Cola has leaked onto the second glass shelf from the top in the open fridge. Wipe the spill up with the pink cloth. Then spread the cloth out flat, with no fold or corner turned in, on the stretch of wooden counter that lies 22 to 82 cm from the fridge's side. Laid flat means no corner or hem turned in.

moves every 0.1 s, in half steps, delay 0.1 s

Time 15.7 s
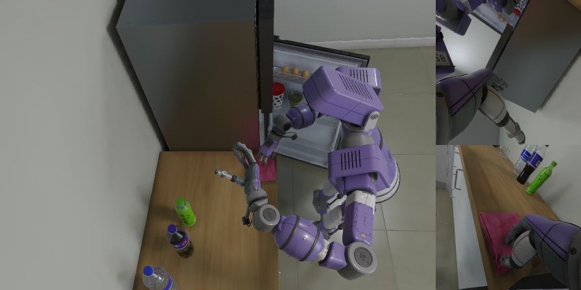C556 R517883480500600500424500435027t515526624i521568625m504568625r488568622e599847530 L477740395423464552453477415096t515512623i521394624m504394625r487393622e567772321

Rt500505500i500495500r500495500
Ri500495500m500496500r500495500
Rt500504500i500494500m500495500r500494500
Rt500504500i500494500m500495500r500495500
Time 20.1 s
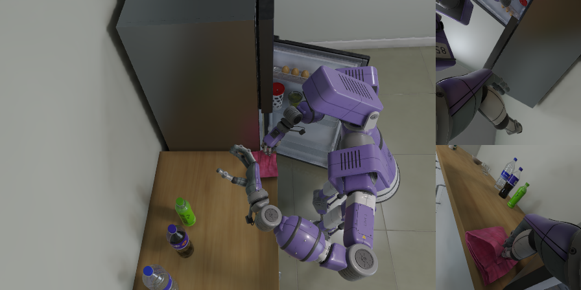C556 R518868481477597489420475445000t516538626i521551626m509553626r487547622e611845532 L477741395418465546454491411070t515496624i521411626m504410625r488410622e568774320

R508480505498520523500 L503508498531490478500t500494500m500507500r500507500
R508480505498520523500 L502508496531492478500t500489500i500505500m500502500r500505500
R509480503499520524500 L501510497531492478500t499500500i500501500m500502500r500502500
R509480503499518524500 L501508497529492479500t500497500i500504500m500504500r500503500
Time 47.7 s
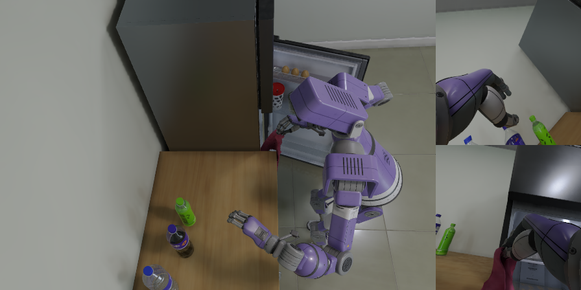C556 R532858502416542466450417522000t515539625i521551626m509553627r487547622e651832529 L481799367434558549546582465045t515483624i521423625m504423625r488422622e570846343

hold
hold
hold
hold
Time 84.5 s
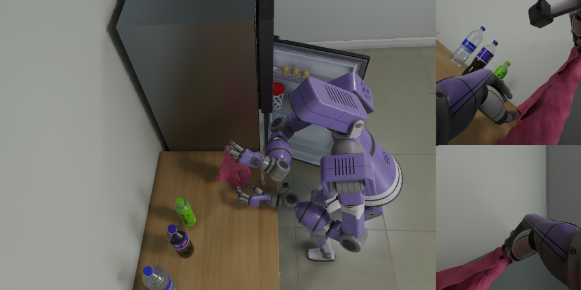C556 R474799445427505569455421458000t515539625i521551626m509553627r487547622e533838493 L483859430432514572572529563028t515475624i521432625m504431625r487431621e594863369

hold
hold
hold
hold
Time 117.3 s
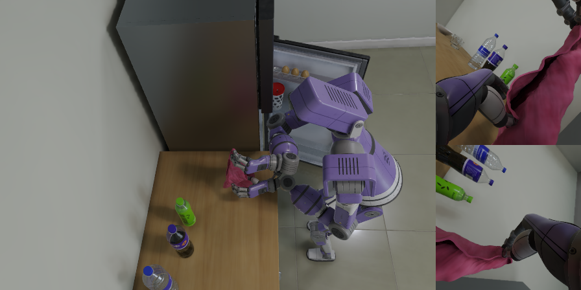C556 R479801436420496560444469423000t515539625i521551626m509553627r487547622e530833495 L478856436417517553555520581046t515483624i521423625m504423625r487422622e587868383

L502480499500500512500
L503474501503502515500
L501472502503502519500
L500472500503500519500
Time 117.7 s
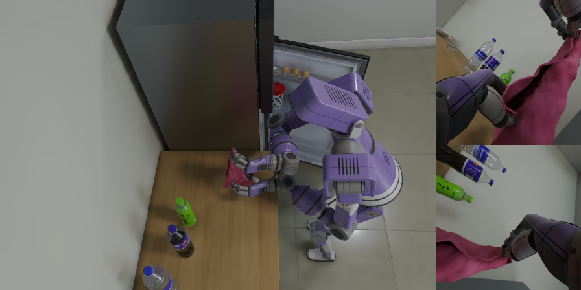C556 R479801436420496560444469423000t515539625i521551626m509553627r487547622e530833495 L479851436416509553554525581046t515483624i521423625m504423625r487422622e587868383

L500476500503500515500
L500484500501500509500
L500492500499500506500
L500498500499500503500
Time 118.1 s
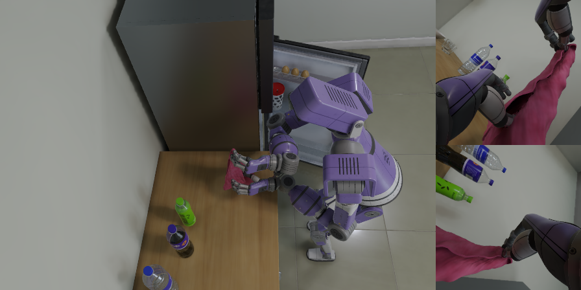C556 R479801436420496560444469423000t515539625i521551626m509553627r487547622e530833495 L479847436415501553551529581046t515483624i521423625m504423625r487422622e586868382

hold
hold
hold
hold
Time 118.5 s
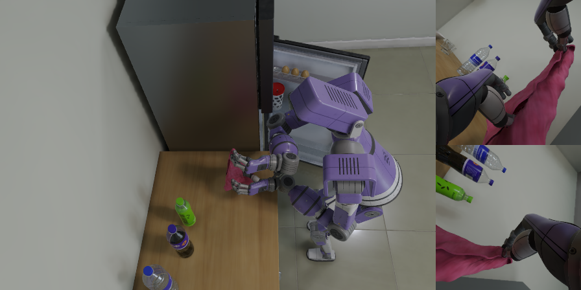C556 R479801436420496560444469423000t515539625i521551626m509553627r487547622e530833495 L479846436415500553551529581046t515483624i521423625m504423625r487422622e586868382

hold
hold
hold
hold
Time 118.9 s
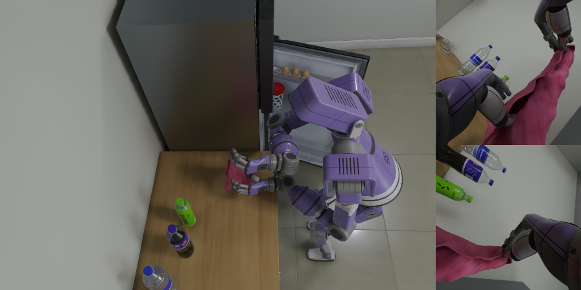C556 R479801436420496560444469423000t515539625i521551626m509553627r487547622e530833495 L479846436415500553551529581046t515483624i521423625m504423625r487422622e586868382

hold
hold
hold
hold
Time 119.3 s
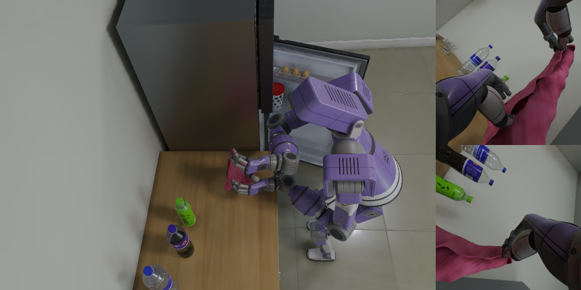C556 R479801436420496560444469423000t515539625i521551626m509553627r487547622e530833495 L479846436415500553551529581046t515483624i521423625m504423625r487422622e586868382

hold
hold
L501504497t500495500i500505500m500505500r500505500
L500510493501502497500
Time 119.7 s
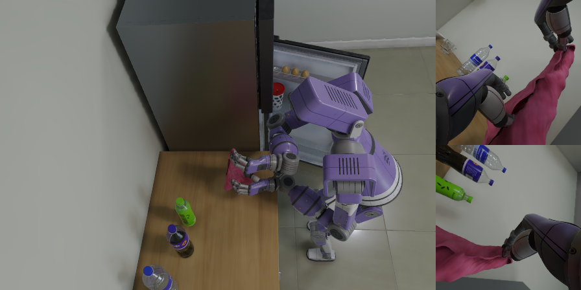C556 R479801436420496560444469423000t515539625i521551626m509553627r487547622e530833495 L479846436415500553551529581045t515483624i521423625m504423625r487422622e586868382

L500518488499502496500t500495500i500502500m500501500r500506500
L499524484499502496500t501484497i500508499m500503499r500505500
L498528482499502496500t500496500i500503500m500501500r500503500
L498528482498502494500t500504500i500499500r500498500
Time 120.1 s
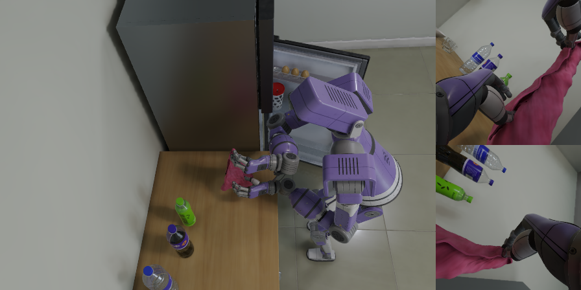C556 R479801436420496560444469423000t515539625i521551626m509553627r487547622e530833495 L479851434416502555553528580027t516471623i521431625m504428625r487430622e587867380

L499528484498502494500
L499526484498502494500
L498520487499502496500
L501514490
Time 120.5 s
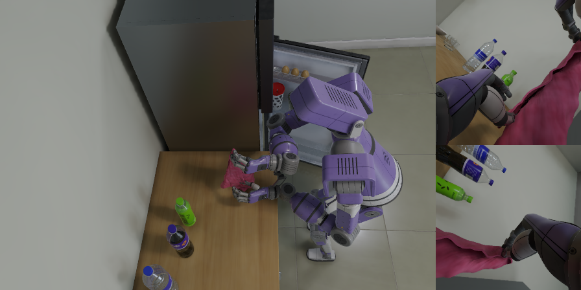C556 R479801436420496560444469423000t515539625i521551626m509553627r487547622e530833495 L479856430417506556555526579036t515478624i521428625m504428625r487427622e588866376

L499508496
hold
L500500500
hold
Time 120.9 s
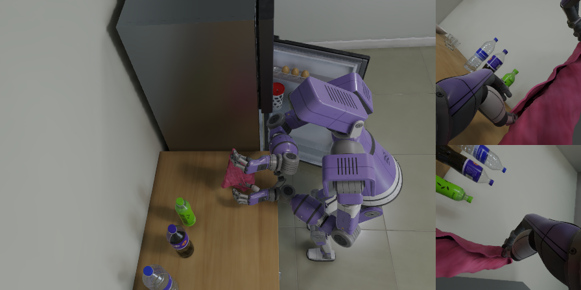C556 R479801436420496560444469423000t515539625i521551626m509553627r487547622e530833495 L478858430418507556556526579036t515479624i521427625m504428625r487427622e588866375

hold
hold
hold
hold
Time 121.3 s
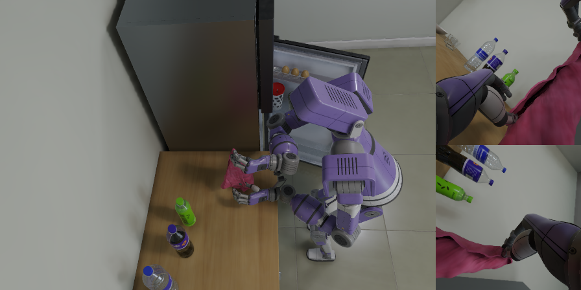C556 R479801436420496560444469423000t515539625i521551626m509553627r487547622e530833495 L479858430418507556556526579036t515479624i521427625m504428625r487427622e588866375

hold
hold
hold
hold
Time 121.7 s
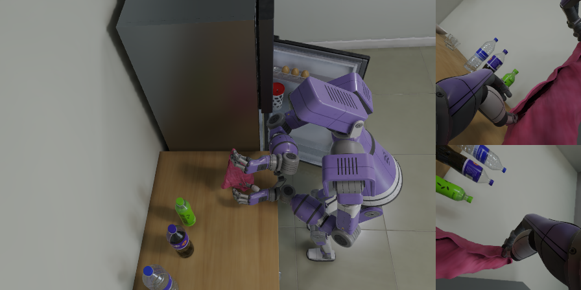C556 R479801436420496560444469423000t515539625i521551626m509553627r487547622e530833495 L479858430418507556556526579036t515479624i521427625m504428625r487427622e588866375

hold
hold
hold
hold
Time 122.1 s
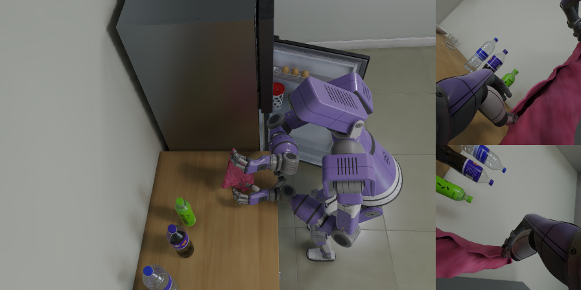C556 R479801436420496560444469423000t515539625i521551626m509553627r487547622e530833495 L479858430418507556556526579036t515479624i521427625m504428625r487427622e588866375

hold
hold
hold
hold
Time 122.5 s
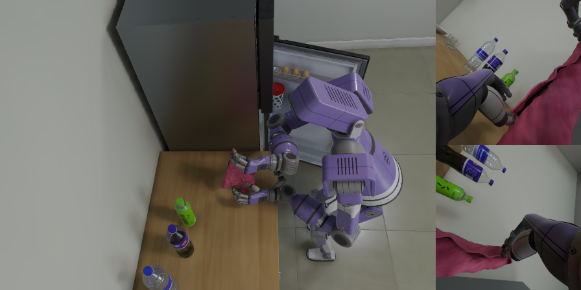C556 R479801436420496560444469423000t515539625i521551626m509553627r487547622e530833495 L479858430418507556556526579036t515479624i521427625m504428625r487427622e588866375

Lt500496500i500504500m500505500r500505500
hold
Lt500496500i500504500m500505500r500505500
Lt500497500i500504500m500505500r500505500
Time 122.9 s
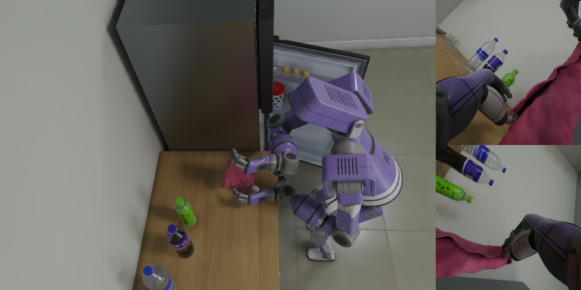C556 R479801436420496560444469423000t515539625i521551626m509553627r487547622e530833495 L479858430418507556556526579029t515475624i521431625m504432625r487431622e588866375

Lt500497500i500504500m500505500r500505500
Li500505500m500505500r500505500
Lt500497500i500505500m500505500r500505500
Lt500497500i500505500m500505500r500505500
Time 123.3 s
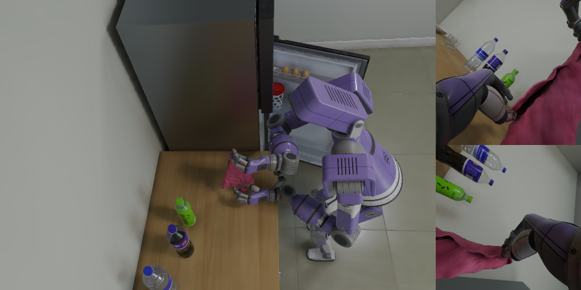C556 R479801436420496560444469423000t515539625i521551626m509553627r487547622e530833495 L479858430418507556556526579020t515472624i521436625m504438625r487438622e588866375

Lt500497500i500505500m500505500r500505500
Lt500497500i500505500m500505500r500505500
Lt499496500i500505500m500505500r500505500
Li500505500m500505500r500505500
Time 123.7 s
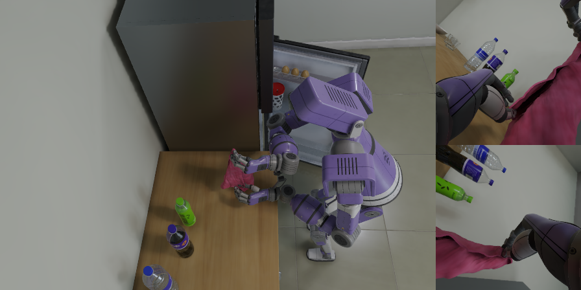C556 R479801436420496560444469423000t515539625i521551626m509553627r487547622e530833495 L479858430418507556556526579010t516469624i521443625m504445625r487444622e588866375

Lt500496500i500505500m500505500r500506500
Lt500496500i500506500m500505500r500506500
Lt500496500i500506499m500505500r500505500
Lt500496501i500506499
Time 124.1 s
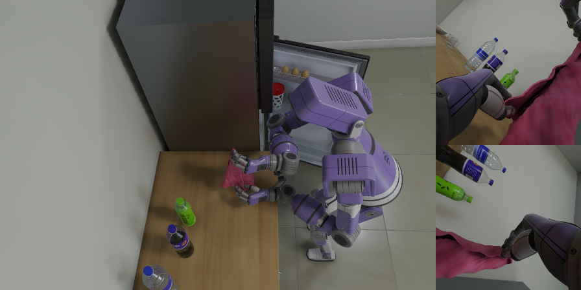C556 R479801436420496560444469423000t515539625i521551626m509553627r487547622e530833495 L479858430418507556556526579000t515464624i521449626m504451626r487451622e588866375

Lt500495500
Lt500493500
Lt501489497i499505498m501503498
Lt503473489i498515494m501508496
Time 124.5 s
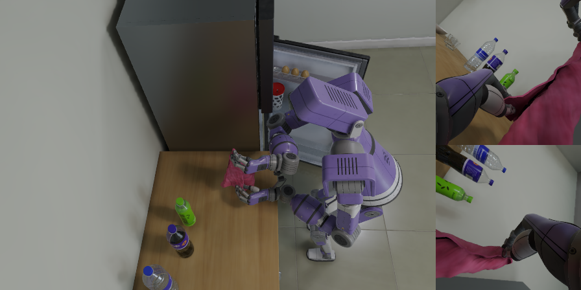C556 R479801436420496560444469423000t515539625i521551626m509553627r487547622e530833495 L479858430418507556556526579000t515464626i521450625m504452626r487453622e588866375

Lt506459478i497524488m501512493
Lt507454473i496526485m501514491
Lm501512492
hold
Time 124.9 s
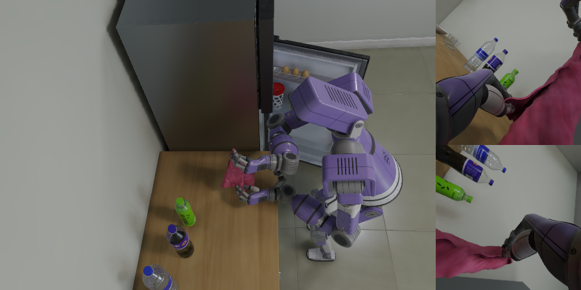C556 R479801436420496560444469423000t515539625i521551626m509553627r487547622e530833495 L479858430418507556556526579000t515462625i522450626m505454625r487453622e588866375

Lt506456474
hold
hold
hold
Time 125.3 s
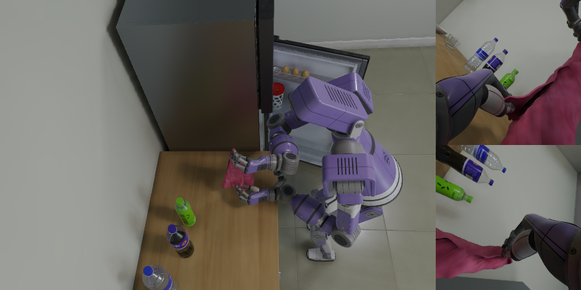C556 R479801436420496560444469423000t515539625i521551626m509553627r487547622e530833495 L479858430418507556556526579000t516462625i522450626m504455625r487453622e588866375

hold
hold
hold
hold
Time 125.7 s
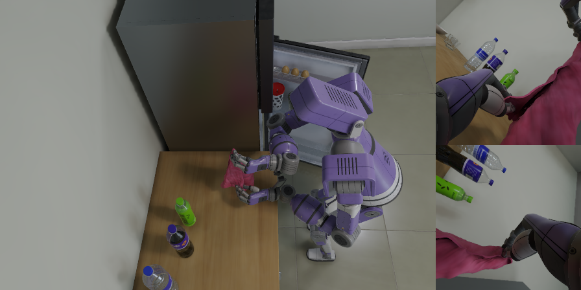C556 R479801436420496560444469423000t515539625i521551626m509553627r487547622e530833495 L479858430418507556556526579000t516462625i522450626m504455625r487453622e588866375

hold
hold
hold
hold
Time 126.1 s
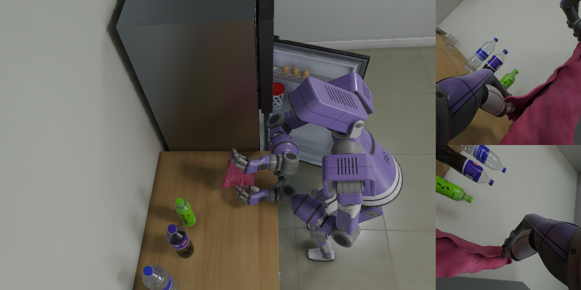C556 R479801436420496560444469423000t515539625i521551626m509553627r487547622e530833495 L479858430418507556556526579000t516462625i522450626m504455625r487453622e588866375

hold
hold
R497500499496498501500 L496498491497502499500
R496500498490496499500 L494494480493504500500
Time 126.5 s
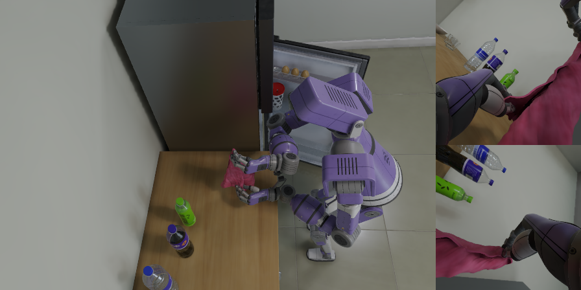C556 R479801435420496560444469423000t515539625i521551626m509553627r487547622e530833495 L479858430418507556556526579000t516462625i522450626m504455625r487453622e588866375

R492500495483494499500 L489490462487506502500
R488500493477490498500 L485490445482508505500
R485500491470488498500 L483486430477508505500
R483502492467486498500 L479484421473510506500e483452408
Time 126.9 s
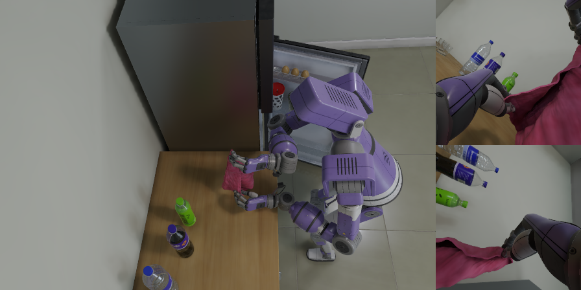C556 R477801434417505555448459425000t515539625i521551626m509553627r487547622e531835495 L476856421420511559559535573000t516462625i522450626m504455625r487453622e587863366

R482502490466486499500 L477480417470510505500e481442405
R480502492464486500500 L477476417472512504500
R482502490463486498500e508510502 L477468417473512506500
R483502492465486497500e508510505 L479460421473510506500
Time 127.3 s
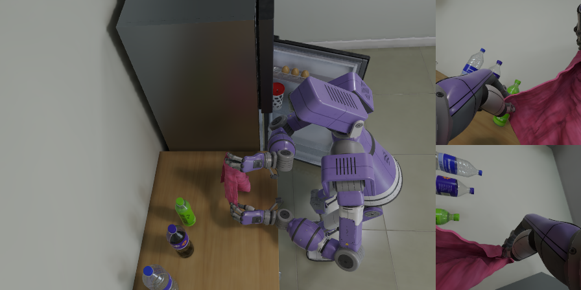C556 R473802432412519543454441433000t514539625i521551626m509553627r487547622e534838494 L472852404425521562563551559000t516461625i522450626m504455624r487453622e584851347

R483502492466486499500e509512503 L479448421470510505500
R481502493464486500500e511516502 L477438422470510505500
R481502493464486500500e511514502 L476432423471510507500
R481504493463486498500 L478432426473510506500
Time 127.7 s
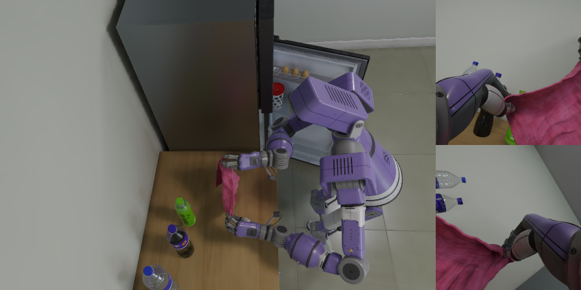C556 R469803430409530528459426446000t514539625i521551626m509554627r487547622e535840495 L468841387428532562564564541000t516461625i522450626m504455624r487453622e581834332

R481502493465486497500 L478430430473510506500
R481502493466484499500 L479430435471510507500
R481504493464484500500 L478428440471510507500
R482504495463486498500 L479430454472512504500
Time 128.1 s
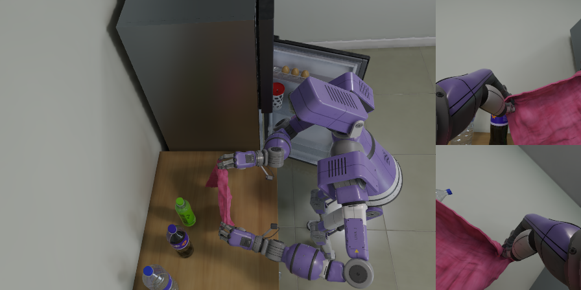C556 R465804427407537509463415463000t514539625i521551626m509554627r487547622e538843495 L464827372432541560564574522000t516461625i522450626m504455624r487453622e580817323

R481504493465486497500 L479430464472512504500
R481504493466486499500e511512495 L480430470473510506500
R482506495468488499500e511510495 L481434474476510506500
R485504495473490499500e510510493 L484444479479508504500
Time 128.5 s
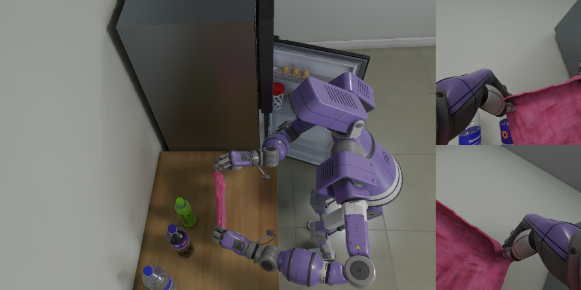C556 R461805425408539490464409482000t514539625i521551626m509554627r487547622e541847494 L460813365435551556563578502000t516461625i522450626m504455624r487453622e576800319

R491502497480492499500e507508493 L489458483483506504500
R493502497486496500500e505506497 L494472487491504504500
L498486494497502502500
hold
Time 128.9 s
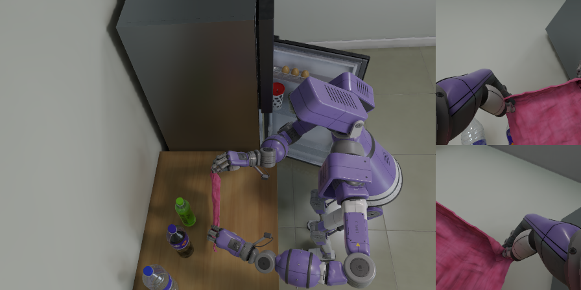C556 R459805424409537481463407492000t514539625i521550626m509554627r487547622e543848493 L458806362436555554561579491000t516461625i522450626m504455624r487453622e574793319

hold
hold
hold
hold
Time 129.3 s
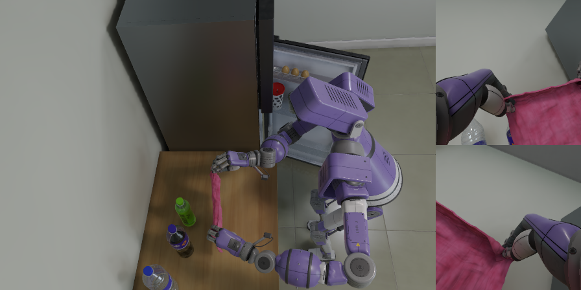C556 R459805424409537481463407492000t514539625i521550626m509554627r487547622e543848493 L458805362436555554561579491000t516461625i522450626m504455624r487453622e574793319

hold
hold
hold
L499500498
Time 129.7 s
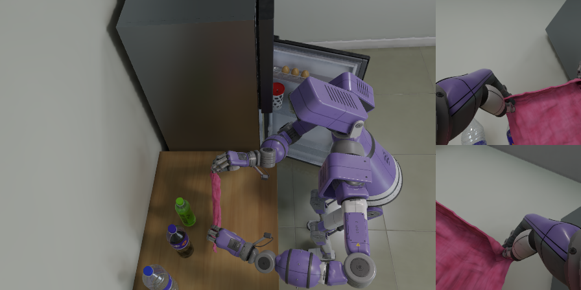C556 R459805424409537481463407492000t514539625i521550626m509554627r487547622e543848493 L458805362436555554561579491000t516461625i522450626m504455624r487453622e574793319

hold
hold
hold
hold
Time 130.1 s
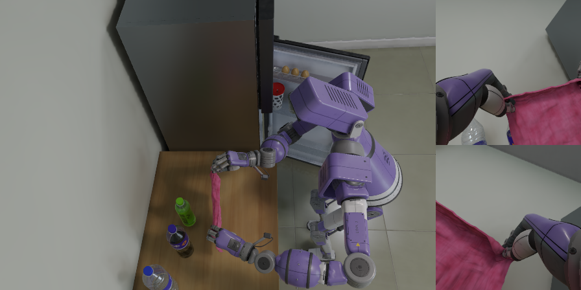C556 R459805424409537481463407492000t514539625i521550626m509554627r487547622e543848493 L457805362436555553561579491000t516461625i522450626m504455624r487453622e574793319

hold
hold
hold
hold
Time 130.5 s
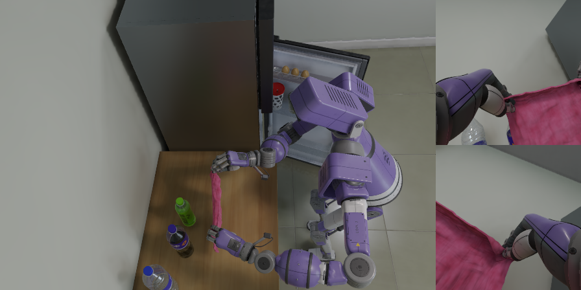C556 R459805424409537481463407492000t514539625i521550626m509554627r487547622e543848493 L457805362436555553561579491000t516461625i522450626m504455624r487453622e574793319

hold
hold
hold
hold
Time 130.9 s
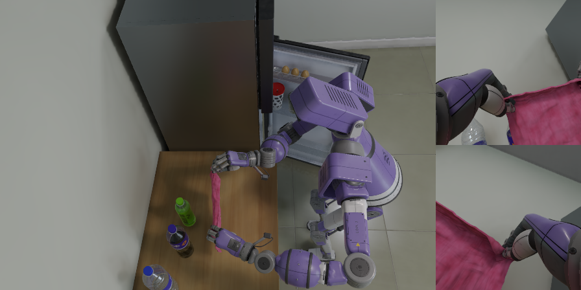C556 R459805424409537481463407492000t514539625i521550626m509554627r487547622e543848493 L457805362436555553561579491000t516461625i522450626m504455624r487453622e574793319

hold
hold
hold
hold
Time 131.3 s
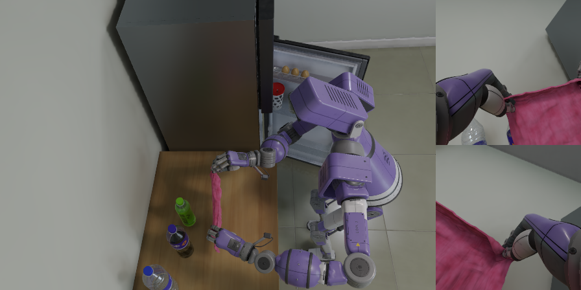C556 R459805424409537481463407492000t514539625i521550626m509554627r487547622e543848493 L457805362436555553561579491000t516461625i522450626m504455624r487453622e574793319

hold
hold
hold
hold
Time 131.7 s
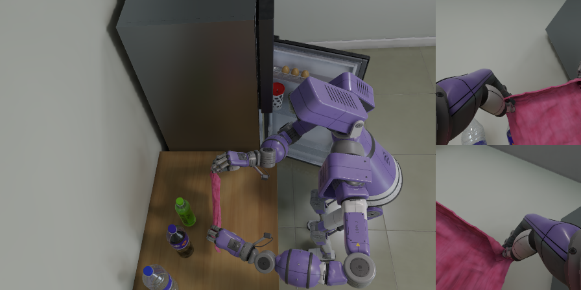C556 R459805424409537481463407492000t514539625i521550626m509554627r487547622e543848493 L457805362436555553561579491000t516461625i522450626m504455624r487453622e574793319

hold
hold
hold
hold
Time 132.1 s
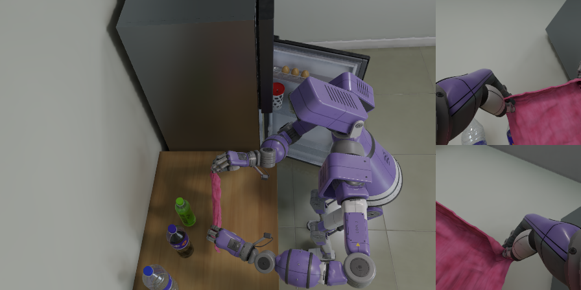C556 R459805424409537481463407492000t514539625i521550626m509554627r487547622e543848493 L457805362436555553561579491000t516461625i522450626m504455624r487453622e574793319

R489502502 L488500500
R476502504499500503500 L475500502498500501500
R456504505e478478507 L451502506
R439504506501502504500e469468508 L435504507
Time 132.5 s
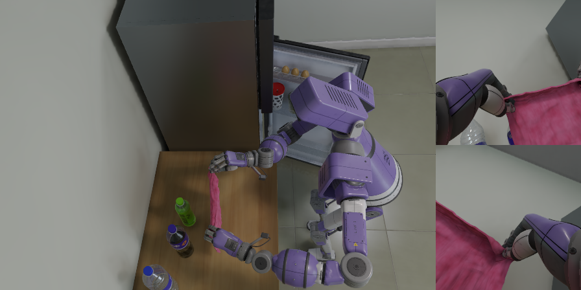C556 R456806424409536481464407493000t514539625i521551626m509554627r487547622e542848493 L454806362436555553560579490000t516461625i522450626m504455624r487453622e571793319

R431504507499504506500e466464503 L422504508
R428508507499504506500e465460501 L421504507e418474525
R434512505e467458505 L428510507e423470529
R448520505499502503500e474466505 L443512504
